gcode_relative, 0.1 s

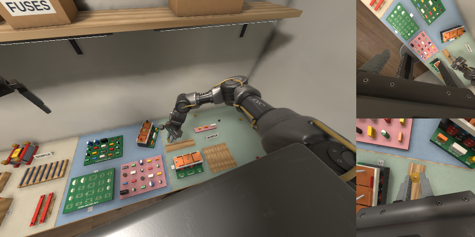R 480 -100 110, -9 33 -94, 95 30 1, 20. L 421 290 558, 0 0 -100, 50 -87 0, 110. Base. Head -20 52. Camera 121 -26 796, 58 -21 -79, -34 -94 0

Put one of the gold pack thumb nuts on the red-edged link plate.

T1 G91 G1 X-22.3 Y-1.5 Z6.7 A0.0 B0.0 C6.8 S0.0
